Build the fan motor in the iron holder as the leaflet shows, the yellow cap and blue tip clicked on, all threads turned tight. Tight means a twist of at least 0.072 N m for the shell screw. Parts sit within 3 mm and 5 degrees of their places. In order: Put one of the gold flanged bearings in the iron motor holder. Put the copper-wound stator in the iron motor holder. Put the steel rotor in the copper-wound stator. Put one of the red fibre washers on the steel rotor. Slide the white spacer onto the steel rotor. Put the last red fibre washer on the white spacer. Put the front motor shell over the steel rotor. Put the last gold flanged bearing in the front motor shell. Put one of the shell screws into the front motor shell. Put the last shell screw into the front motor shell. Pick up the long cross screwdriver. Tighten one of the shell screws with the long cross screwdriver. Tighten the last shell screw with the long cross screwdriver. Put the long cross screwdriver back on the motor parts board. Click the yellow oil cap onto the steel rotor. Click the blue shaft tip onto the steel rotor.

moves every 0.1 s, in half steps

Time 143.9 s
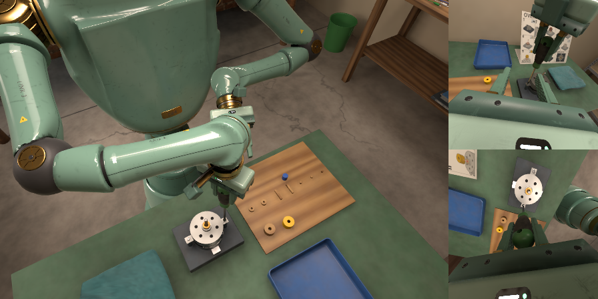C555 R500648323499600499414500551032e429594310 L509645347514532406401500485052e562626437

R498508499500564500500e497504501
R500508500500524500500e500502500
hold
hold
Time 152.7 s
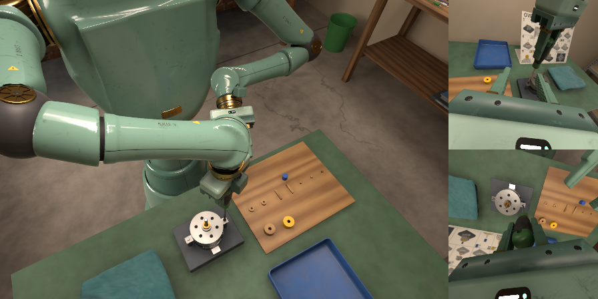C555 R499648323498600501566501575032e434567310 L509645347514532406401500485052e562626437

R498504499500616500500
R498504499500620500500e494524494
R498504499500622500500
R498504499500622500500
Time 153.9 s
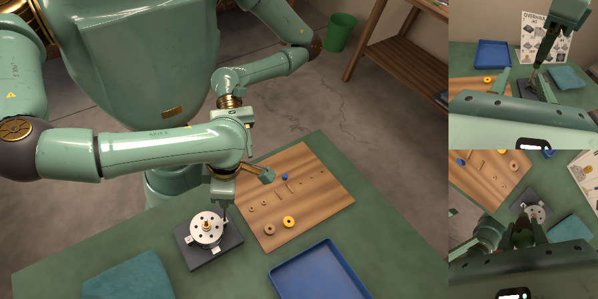C555 R499648322501600500482500402032e430579308 L509645347514532406401500485052e562626437

R500506500500622500500
R500506500500622500500
R498506499501620498500
R500506500501620498500e494536503
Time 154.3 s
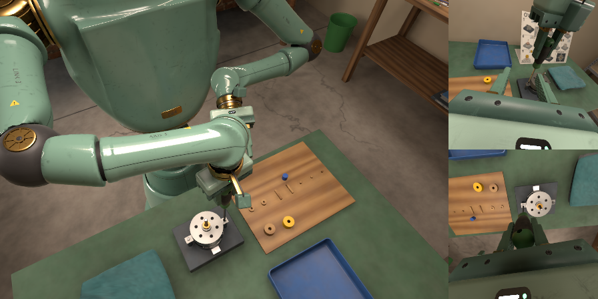C555 R500648322500600499413500450032e429583308 L509645347514533406401500485052e562626437

R500506500501620498500
R500506500500614500500
R500506500501572498500
R500506500501528498500
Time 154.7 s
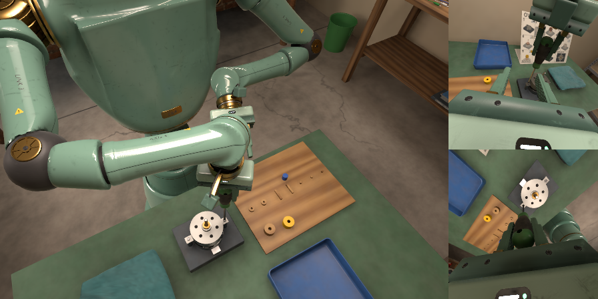C555 R500648323499600499401499511032e429588309 L509645347514532406401500485052e562626437

hold
R500506500500502500500
hold
R500504500
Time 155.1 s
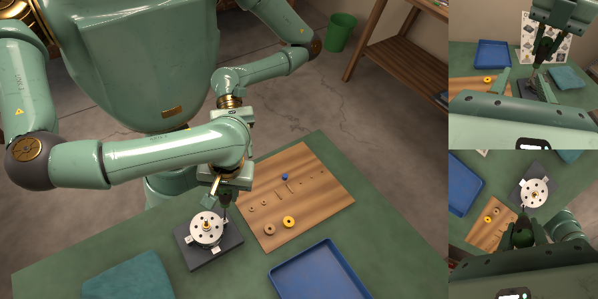C555 R500648323499600499401499513032e429588309 L509645347514532406401500485052e562626437

R499494502500492500500
R499482502498478499500
R500482500498444499500
R500490500500412500500
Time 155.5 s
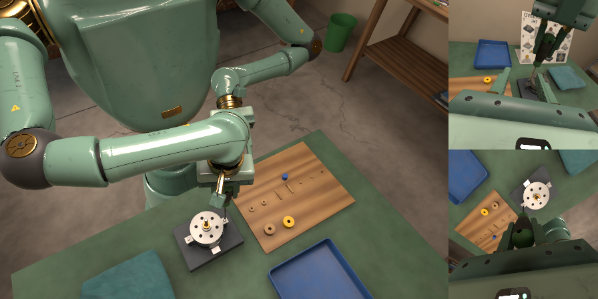C555 R500646323500600498401500484032e429586309 L509645347514533406401500485052e562626437

R499496502502394501500
R498498499500390500500
R498498499500390500500
R500498500500390500500e501484498
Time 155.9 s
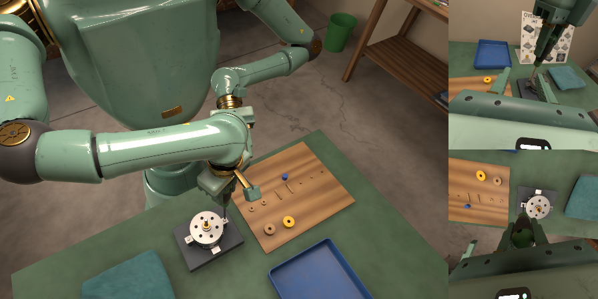C555 R500646322501600499435500424032e429580308 L509645346514533406401500485052e562626437

R500498500500388500500
R500498500500390500500
R499498502500390500500
R499498502500390500500
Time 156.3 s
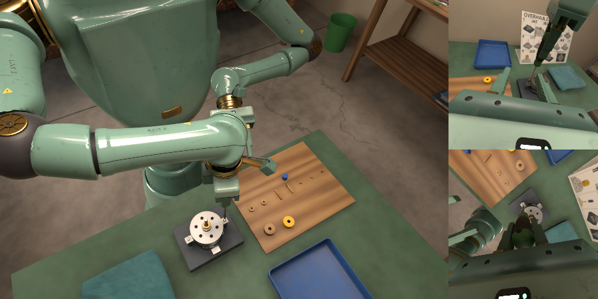C555 R499646322501600500520500402032e430576308 L509645346514533406401500485052e562626437

R499498502500388500500
R500498500500390500500
R500498500500390500500
R499498502500390500500
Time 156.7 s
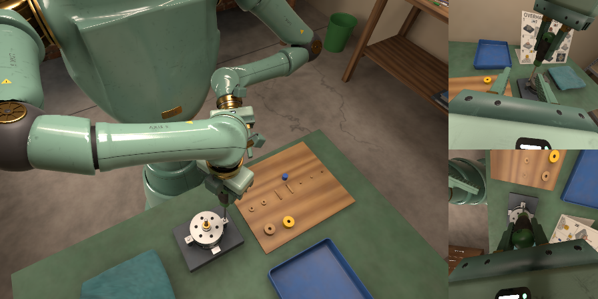C555 R500646322501600501585500447032e431572308 L509645346514533406401500485052e562626437

R499502502500390500500
R498506499500396500500
R498510499500434500500
R500512500
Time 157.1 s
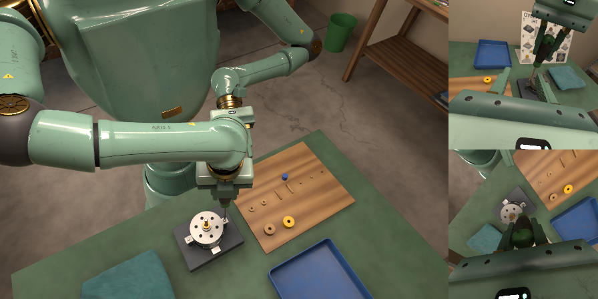C555 R499648322500600502600500504032e432570309 L509645346514533406401500485052e562626437

R499512502499504502500
R499508502500522500500
R499506502498558499500
R500506500500596500500e493524496
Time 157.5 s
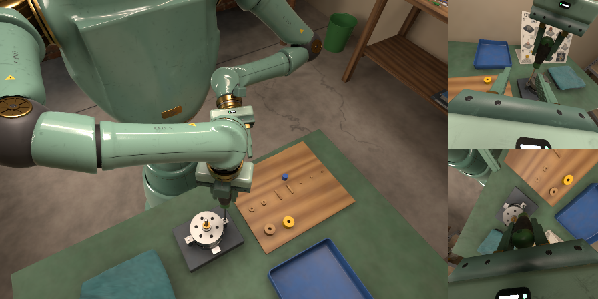C555 R499648323500600501597500475032e432571309 L509645347514532406401500485052e562626437

R501506498500616500500
R499506497501620498500
R498506499501622498500
R498506499499622497500
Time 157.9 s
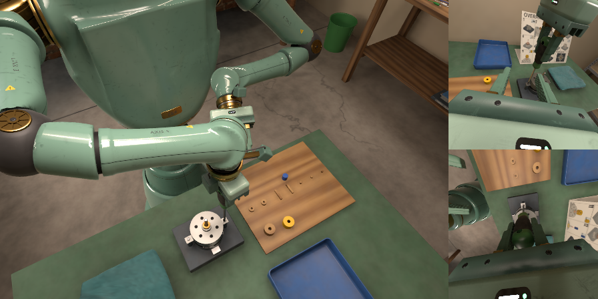C555 R499648323501600501544500410032e430575308 L509645347514533406401500485052e562626437

R500506500500622500500
R500506500500622500500
R500506500500620500500e491534500
R498506499501620498500
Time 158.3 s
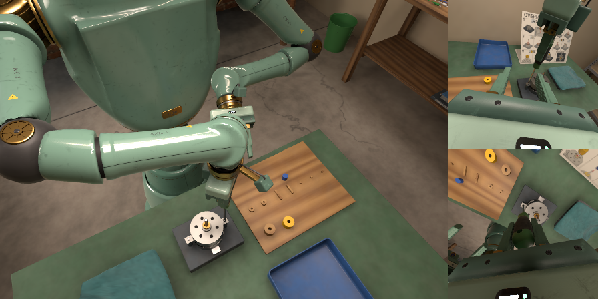C555 R500648323500600499460499408032e430580308 L509645347514532406401500485052e562626437

R498506499501622498500
R500506500501622498500
R500506500500622500500
R500506500500620500500
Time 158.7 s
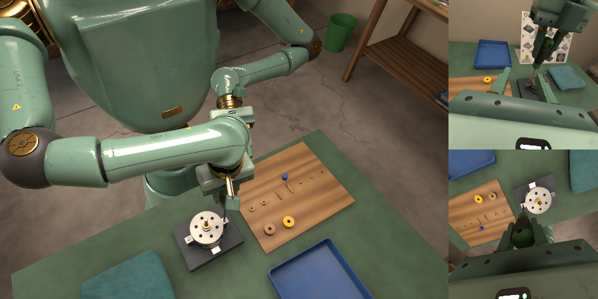C555 R500648323500600499407499462032e429585309 L509645347514533406401500485052e562626437

R500506500500620500500
R497506501501614498500
R497506501501574498500
hold
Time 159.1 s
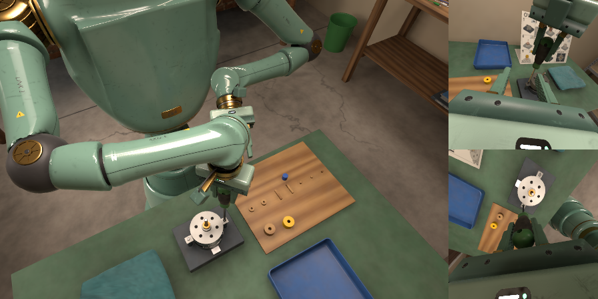C555 R500648323499600499406500535032e429590309 L509645347514533406401500485052e562626437

R500506500500506500500
hold
hold
R500494500500492500500
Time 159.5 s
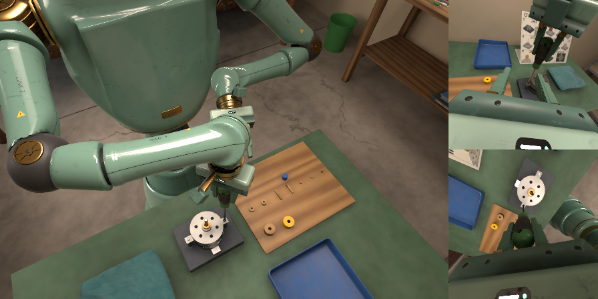C555 R500648323499600498407500536032e429590309 L509645347514532406401500485052e562626437

R500482500500478500500
R500482500500444500500
R500490500500412500500e497480496
R499496502500394500500
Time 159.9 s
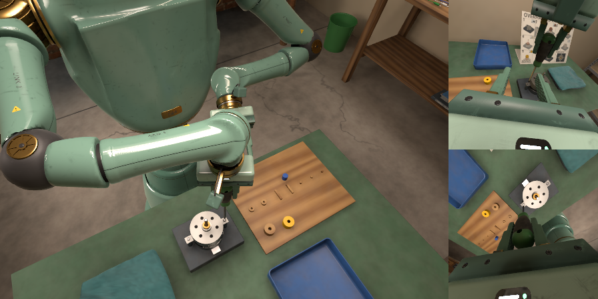C555 R500646323500600499400500498032e429586309 L509645347514532406401500485052e562626437

R498498499500390500500
R498498499500390500500
R500498500500390500500
R500498500500390500500
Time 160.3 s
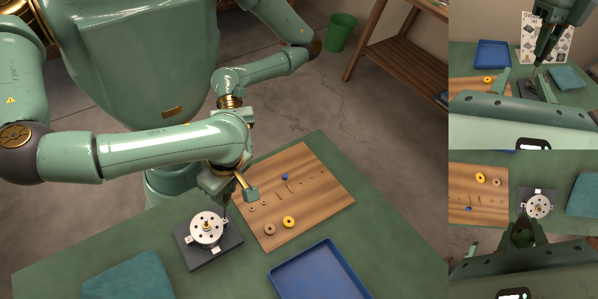C555 R500646322501600499440500420032e429581308 L509645346514533406401500485052e562626437

R500498500500390500500
R500498500500390500500
R499498502500388500500
R499498502500388500500
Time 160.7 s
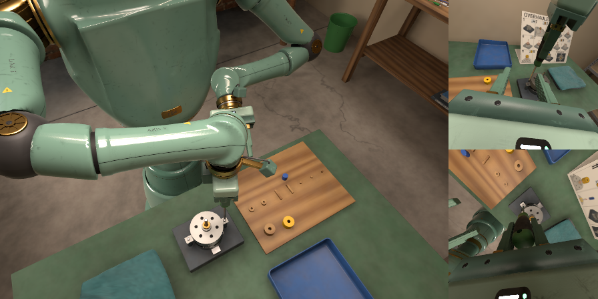C555 R499646322501600500517500401032e430576308 L509645346514533406401500485052e562626437

R499498502500390500500e500484500
R499498502500390500500
R500498500500388500500
R500500500500390500500
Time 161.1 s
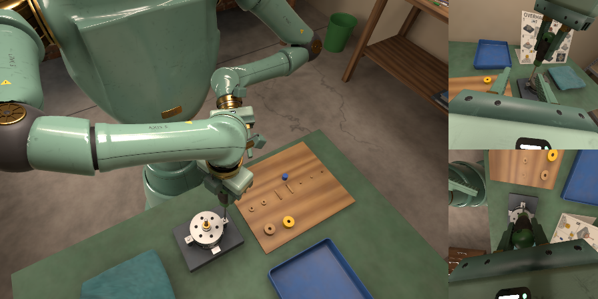C555 R500646322501600501583500444032e430572308 L509645346514533406401500485052e562626437

R499506502500398500500
R499510502499434502500
R498512499
R500512500500504500500
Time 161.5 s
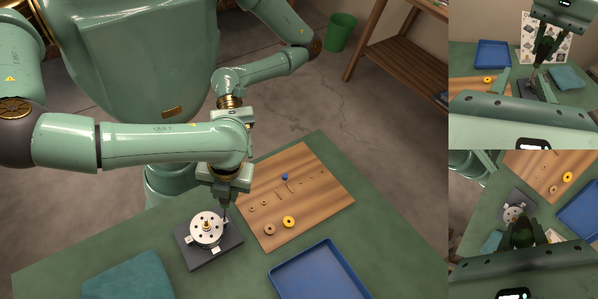C555 R499648322500600501598501480032e432571309 L509645346514533406401500485052e562626437

R500508500501522498500
R500506500500558500500
R500506500500594500500e493524496
R500506500500612500500
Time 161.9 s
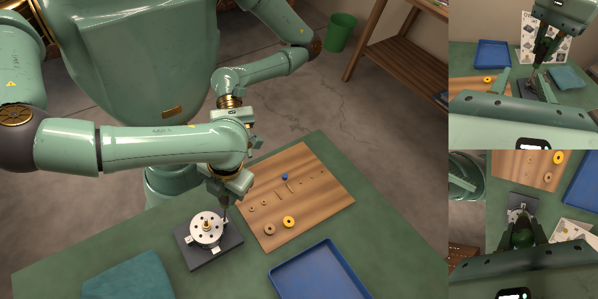C555 R500649323500600501577501436032e431574309 L509645347514533406401500485052e562626437

R498506499501616498500
R498506499501618498500
R500506500500618500500
R500506500500618500500
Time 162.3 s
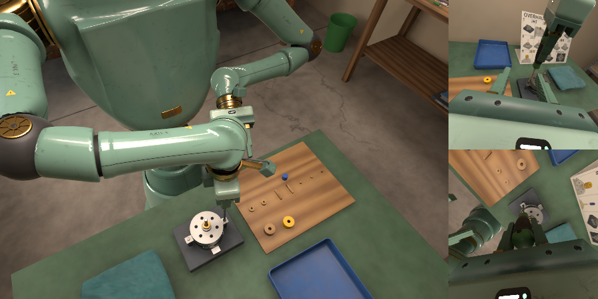C555 R500649322500600500503500400032e430578308 L509645347514532406401500485052e562626437

R500506500500618500500
R498506499501618498500e493534501
R498506499501618498500
R500506500500618500500
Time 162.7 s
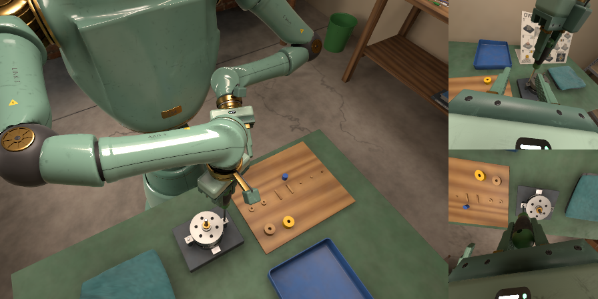C555 R499648322501600499427500432032e429583308 L509645347514532406401500485052e562626437

R500506500500618500500
R500506500500618500500
R500506500500618500500
R499506502500618500500
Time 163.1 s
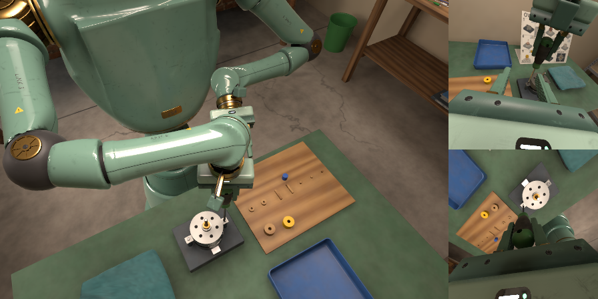C555 R500648323499600499400499509032e429588309 L509645347514533406401500485052e562626437

R497506501501610498500e494540506
R497506501501570498500
R500506500500528500500
R500506500
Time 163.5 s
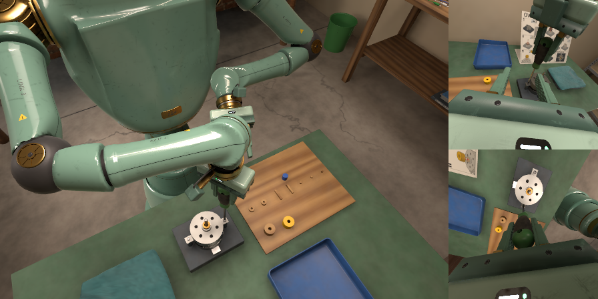C555 R500648323499600499413500549032e429592310 L509645347514533406401500485052e562626437

R500506500500502500500
R498504499501500498500
R499494502500492500500
R499482502500478500500
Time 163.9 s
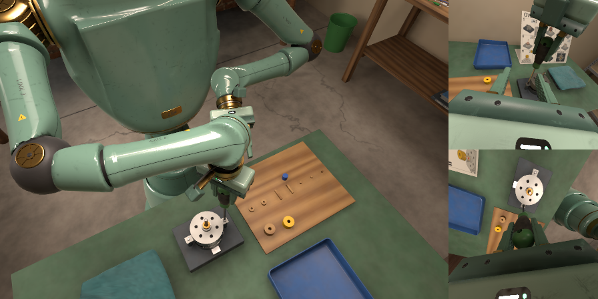C555 R500648323499600499411500545032e429592310 L509645346514533407401500485052e562626437

R500482500500442500500
R500490500500404500500
R500496500500386500500
R500496500498380499500
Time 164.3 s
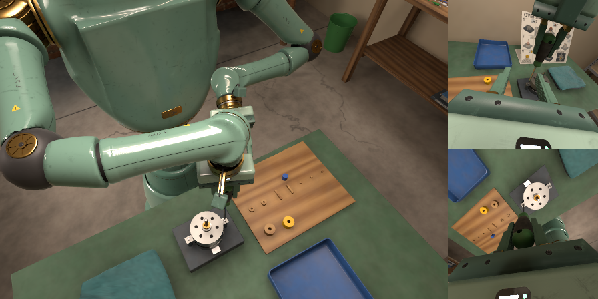C555 R500646323499600499401499489032e429586309 L509645346514532406401500485052e562626437

R500498500500380500500
R500498500500382500500
R500498500500382500500
R498498499500380500500
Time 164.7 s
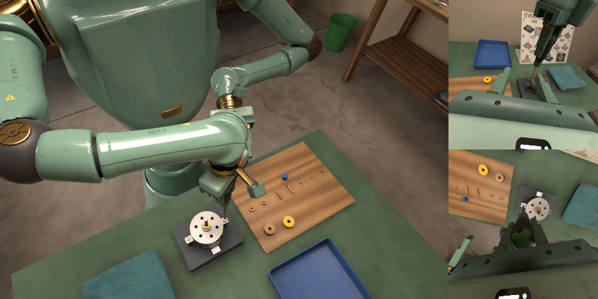C555 R500646322501600499454500411032e429580308 L509645346514533406401500485052e562626437

R499498502500380500500
R499498502500380500500e498484499
R499498502500380500500
R498498499500380500500
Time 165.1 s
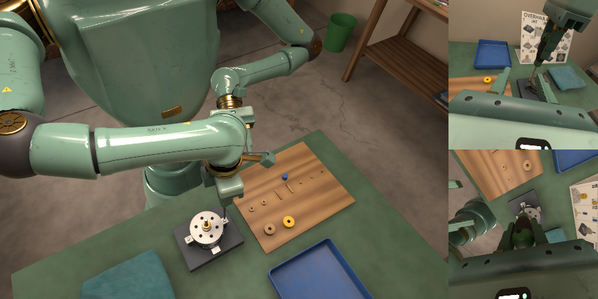C555 R499646322501600500539500408032e429576308 L509645346514533406401500485052e562626437

R500498500500382500500
R499498502500380500500
R499498502500380500500
R500498500500380500500
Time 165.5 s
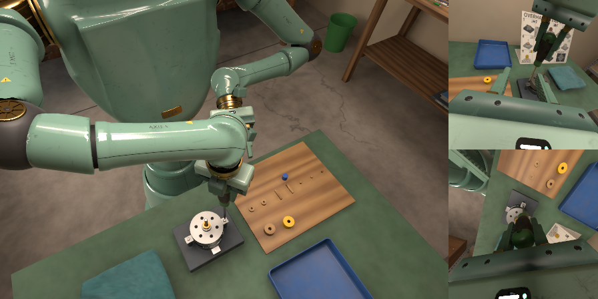C555 R499646323500600502596500471032e431571308 L509645346514533406401500485052e562626437

R500498500500382500500
R499498502499382502500
R499498502499380502500
R500498500500380500500
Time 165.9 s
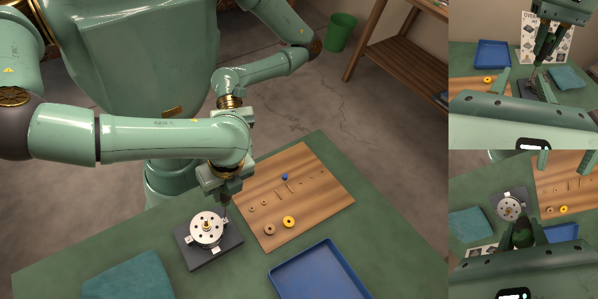C555 R499646323498600501584500555032e433567309 L509645347514533406401500485052e562626437

R498502499500380500500
R497504501500388500500
R499510502499430502500
R501514503
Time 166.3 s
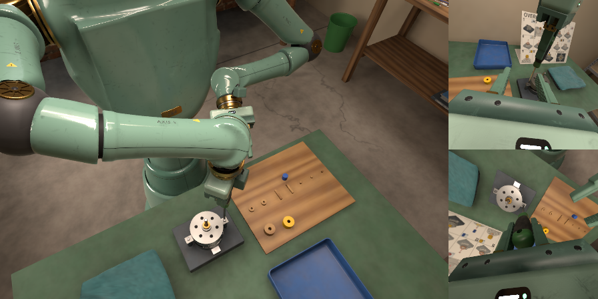C555 R499648323498600501535500594032e434565310 L509645346514533406401500485052e562626437

R500514500500502500500
R498508499501520498500
R498504499500560500500e496520495
R499504502500598500500
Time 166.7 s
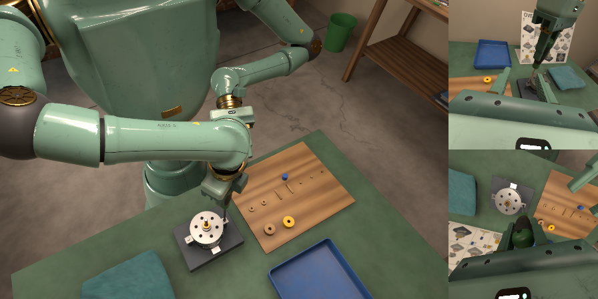C555 R499649323498600501560501580032e434568310 L509645347514533406401500485052e562626437

R500504500500616500500
R498504499501622498500
R498504499501622498500
R498504499501622498500
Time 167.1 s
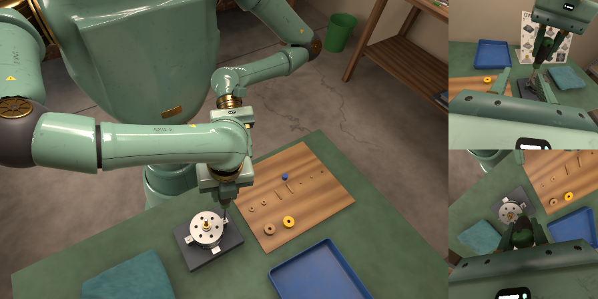C555 R499649323499600502599500517032e432571309 L509645347514532406401500485052e562626437

R500504500500622500500
R500504500500622500500
R500506500500622500500
R498506499501622498500
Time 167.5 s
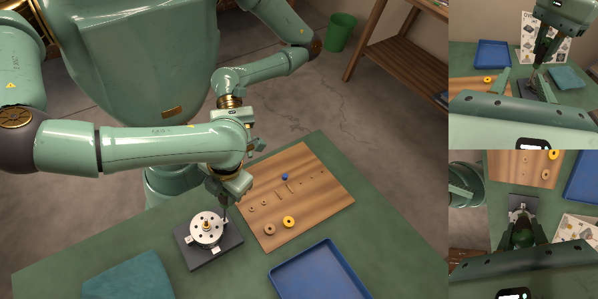C555 R500649323500600501569500427032e431574308 L509645347514532406401500485052e562626437

R499506497501622498500e489530496
R499506497501622498500
R500506500500622500500
R500506500500622500500
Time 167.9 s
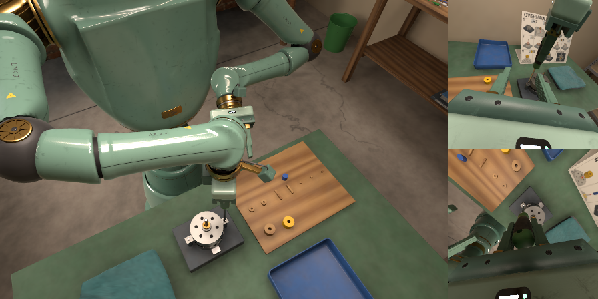C555 R500649323501600500488500401032e430579308 L509645347514533406401500485052e562626437

R500506500500622500500
R498506499501622498500
R498506499501622498500e495536502
R500506500500622500500
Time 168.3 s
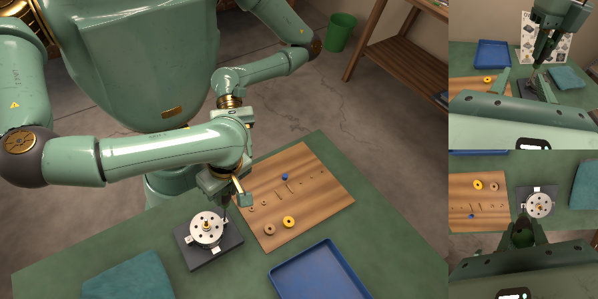C555 R500649323500600498416499446032e429584308 L509645347514533406401500485052e562626437

R500506500500622500500
R498506499500622500500
R498506499501622498500
R498506499501614498500
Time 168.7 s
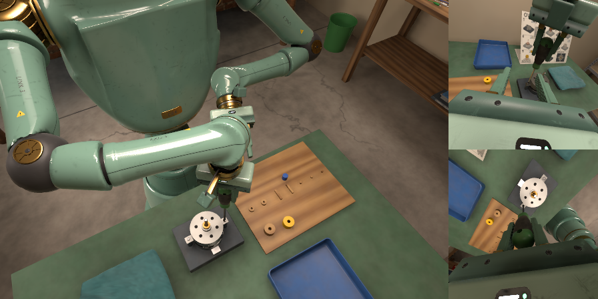C555 R500649323499600498404500529032e429590309 L509645347514532406401500485052e562626437

R500506500500572500500
R500506500500528500500
hold
hold
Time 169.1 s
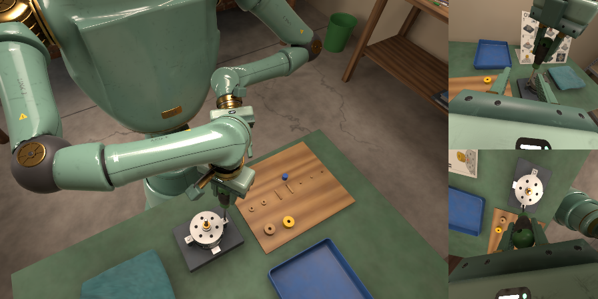C555 R500649323499600498413500549032e429592310 L509645347514532406401500485052e562626437

R500494500500494500500
R499482502500480500500
R500482500500440500500e497482496
R500490500500404500500
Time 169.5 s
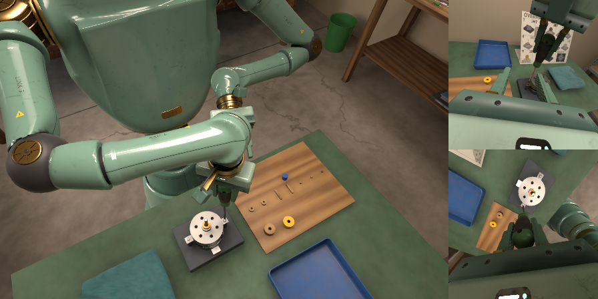C555 R500646323499600498402499520032e429589309 L509645346514532406401500485052e562626437

R500496500500384500500
R498498499500382500500
R498498499500380500500
R500498500500380500500
